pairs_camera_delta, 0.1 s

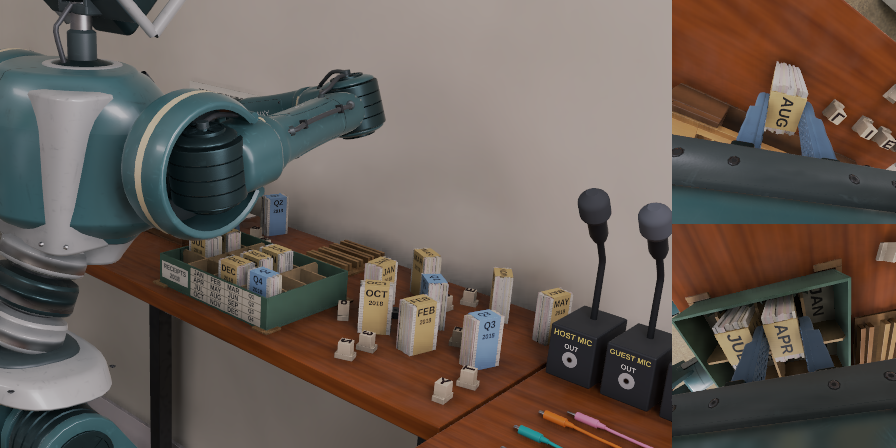R -198 15 1565, -5 95 30, 67 -19 72, 33. L -431 -43 1718, -6 95 30, -90 -18 39, 31. Base. Camera 1377, 5 -95 -30

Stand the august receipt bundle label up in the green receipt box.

R: position x=+0 y=+1 z=+0 grip=+12 | L: position x=+1 y=-10 z=-3 rotation rx=+0.0 ry=+0.0 rz=-0.1 grip=-10 | base forward=+0 left=+0 turn_left=+0.0
